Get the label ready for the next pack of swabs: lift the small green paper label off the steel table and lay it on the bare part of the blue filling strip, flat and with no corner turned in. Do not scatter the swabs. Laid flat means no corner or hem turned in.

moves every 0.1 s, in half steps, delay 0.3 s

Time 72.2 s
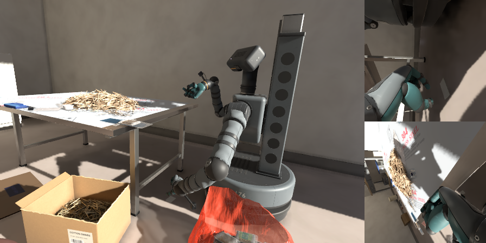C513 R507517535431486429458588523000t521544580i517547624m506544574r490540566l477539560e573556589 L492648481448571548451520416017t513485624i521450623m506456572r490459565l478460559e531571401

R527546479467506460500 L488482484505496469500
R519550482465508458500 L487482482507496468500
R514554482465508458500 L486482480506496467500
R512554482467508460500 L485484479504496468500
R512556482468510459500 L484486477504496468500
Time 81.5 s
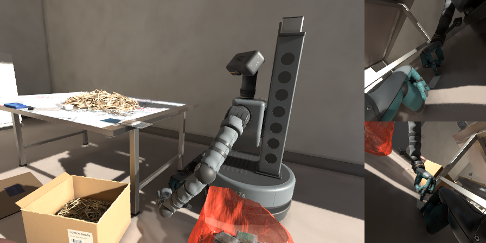C513 R497660489465583456449444435000t521544580i517547624m506544574r490540566l477539560e574597546 L487660474494583556508556418000t521456580i517452625m506457575r490459566l478461560e525583413

R497500495 L503500505
R497500495 L505500507
R495500493 L507502507
R497498492 L506502508
R498498494 L505500507i500499500
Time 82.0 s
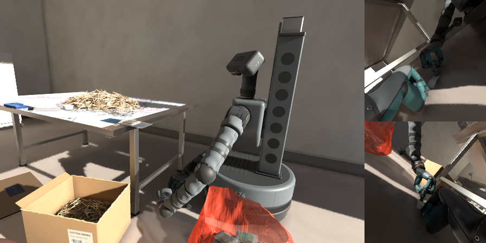C513 R496660488465583456449444435000t521544580i517548624m506544574r490540566l477539560e573597545 L487660474494583556508556418000t521456580i517453624m506457575r490459566l478461560e525583413

R498500497e491496501 L506500505
Ri499500500e490494503 Li500499500
Li499497501
R500500500 Li499496501
hold
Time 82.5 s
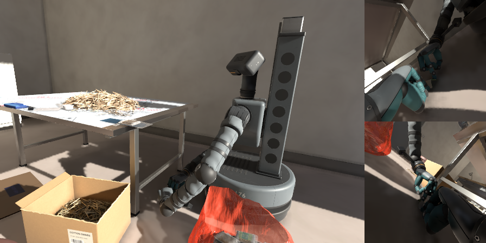C513 R495660487465583456449444435000t521544580i517549625m506544574r490540566l477539560e571597545 L489660476494583556508556418000t521456580i517452624m506457575r490459566l478461560e526583413

hold
Li500503499
Ri500499500
Li501504499
R500498500
R500496500 L500496500
R500494500 L500494500i500499500
